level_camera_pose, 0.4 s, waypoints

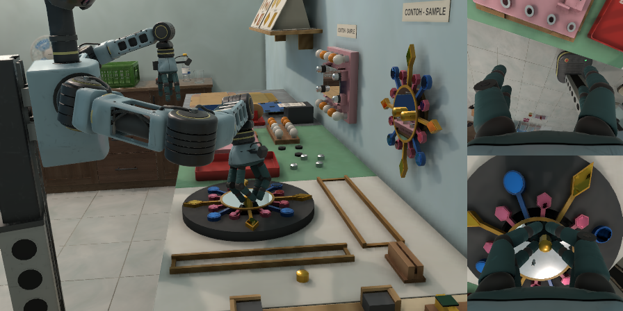R 27 430 1064, 11 97 -19, -85 0 -53, 3, tips 19 -11 128, 19 8 127, -19 18 131, -19 -18 131. L -244 261 1649, 0 100 0, 34 0 -94, 112, tips 19 66 131, 19 -66 131, -19 -66 131, -19 66 131. Base. Camera 488, -1 29 96, 100 4 0
R507608516511597481415500447003t500500500i500500500m500500500r500500500 L439565662500600500534500406112t500500500i500500500m500500500r500500500 B500500500

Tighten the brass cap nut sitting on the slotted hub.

R505608515504598478401500484014t500494503i500508504m500498500r500502500
